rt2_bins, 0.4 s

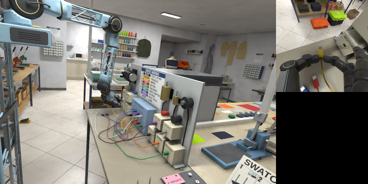R 626 374 87, 41 57 -71, 88 -46 13, 7, tips 0 -19 159, 30 104 172, 0 12 161, -30 103 172. Base. Camera 230 -982 565, 43 87 -24, 90 -41 11

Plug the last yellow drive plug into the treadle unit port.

0 132 112 127 128 126 70 255 128 129 127 128 126 129 128 126 126 128 126 128 128 128 128
